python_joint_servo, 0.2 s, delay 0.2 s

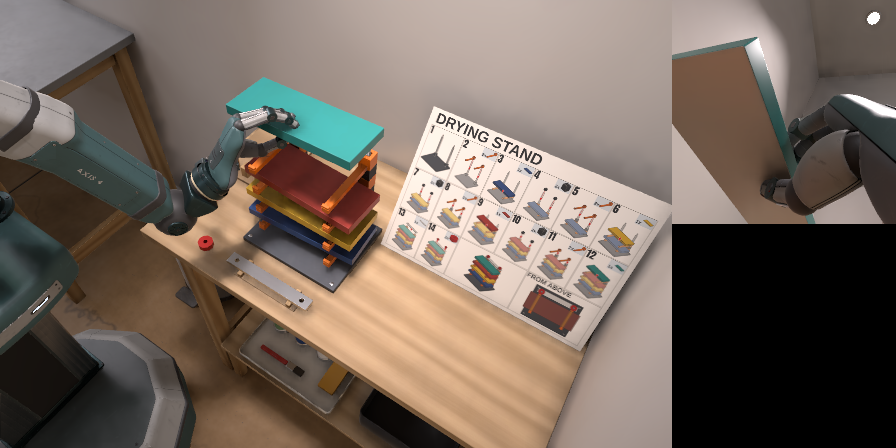R joints -54 30 122 -97 0, 412 501 329, 60 80 -1, 0 1 100, 12, tips 14 31 124, 25 58 125, 6 59 125. Torso joints 511. Base. Camera 815 32 874, -34 51 -79, 83 56 1
arm.servo_j([-0.934, 0.515, 2.122, -1.701, -0.004])
arm.gripper.move(0.012)
arm.move_thumb(0.014, 0.031, 0.124)
arm.move_index(0.025, 0.058, 0.125)
arm.move_middle(0.006, 0.059, 0.125)
torso.move(0.511)
base.move(0.000, 0.000, 0.000)

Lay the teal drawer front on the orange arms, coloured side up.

arm.servo_j([-0.934, 0.493, 2.121, -1.680, -0.003])
arm.gripper.move(0.000)
arm.move_thumb(0.018, 0.054, 0.116)
arm.move_index(0.023, 0.051, 0.122)
arm.move_middle(0.005, 0.046, 0.118)
torso.move(0.476)
